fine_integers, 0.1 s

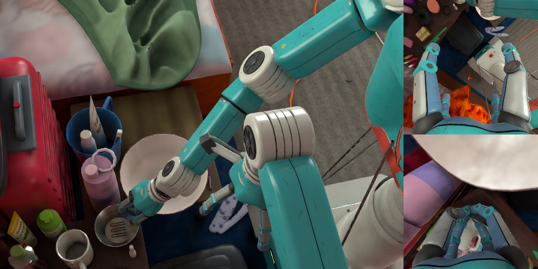R 613 -186 364, 60 -3 -80, 3 100 -2, 0, tips 0 -5 123, 7 0 123, 0 8 123, -8 0 123. L 419 -12 790, 0 0 -100, 0 -100 0, 126, tips 0 73 123, 73 0 123, 0 -73 123, -73 0 123. Camera 604 212 1489, -17 -45 -88, -97 23 7
61264,-18587,36386,235,25027,-407,0,0,-528,12330,680,0,12277,0,758,12256,-832,0,12283,41898,-1226,78957,-31416,-8,39,12610,0,7273,12311,7277,0,12309,0,-7278,12309,-7280,0,12308

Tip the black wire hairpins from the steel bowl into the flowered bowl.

60822,-18836,37753,-2,25096,-352,0,0,2591,9557,-3049,0,8244,0,-3079,8330,3047,0,8353,41886,-1234,78968,-31415,-8,19,12610,0,7273,12311,7278,0,12309,0,-7278,12309,-7280,0,12308
